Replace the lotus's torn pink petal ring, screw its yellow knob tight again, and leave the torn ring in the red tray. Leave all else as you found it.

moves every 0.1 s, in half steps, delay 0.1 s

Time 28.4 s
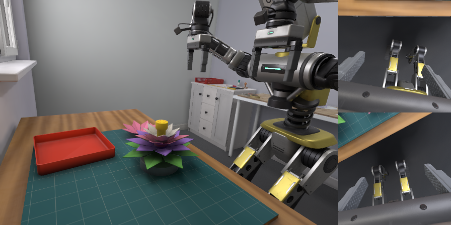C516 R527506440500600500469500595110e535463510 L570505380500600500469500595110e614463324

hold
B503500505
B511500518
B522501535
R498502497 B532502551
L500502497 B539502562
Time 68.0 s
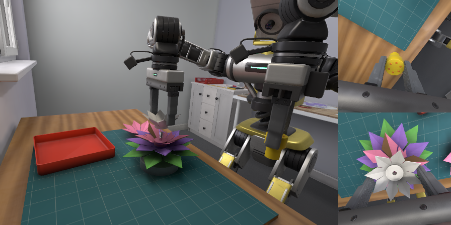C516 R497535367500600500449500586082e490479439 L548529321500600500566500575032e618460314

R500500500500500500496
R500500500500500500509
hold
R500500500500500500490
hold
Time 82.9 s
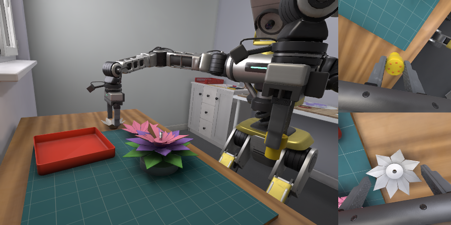C516 R445562439500600500449500586097e489493495 L547529321500600500566500575032e618460314

R502418496
R509418486500498500500
R518430471500496500508
R533450450500492500500
R545472434500490500500
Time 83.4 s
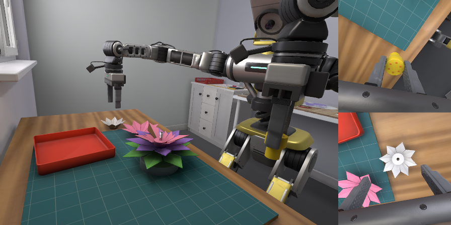C516 R447544436499600500448500585105e489489494 L548529321500600500566500575032e618460314

R553488420502488499500e488484457
R558498414502488499500e486482445
R560500410500486500500e487482440
R560500410499486498500
R560500410499486498500
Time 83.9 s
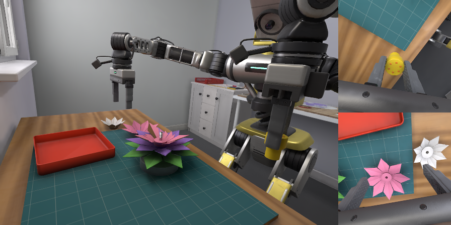C516 R462540412500600500437499578105e485484479 L548529321500600500566500575032e618460314

R560502410499488498500
R560500410498488501500
R560500410498486501500
R560500410500486500500e508490417
R560500410500486500500e514488415
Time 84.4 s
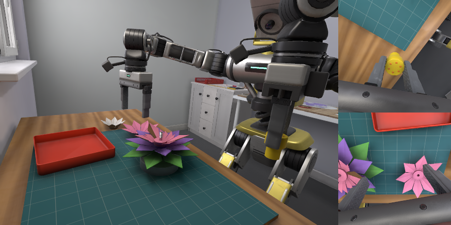C516 R478540388500600500428500570105e485482458 L548529321500600500566500575032e618460314

R558500411500486500500
R556502415499488498500
R549504428499490498500
R538504444500492500500
R524504465498494501500
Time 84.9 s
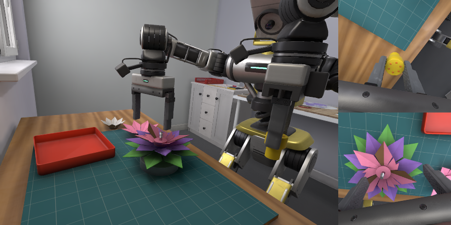C516 R492540367500600500421500562105e490482437 L548529321500600500566500575032e618460314

R513504480
R504504492
hold
R500500500
hold
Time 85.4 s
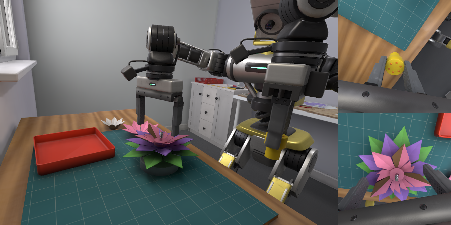C516 R495541363500600500420500560105e491483435 L548529321500600500566500575032e618460314

hold
R500504500500498500500
R500510500
R500520503502498499500
R500528503
R500532500
R500530500
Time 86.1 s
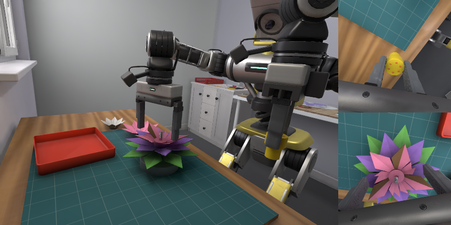C516 R495545363500600500419500559105e490485435 L548529321500600500566500575032e618460314

R500522500
R500514500
hold
hold
R500500500
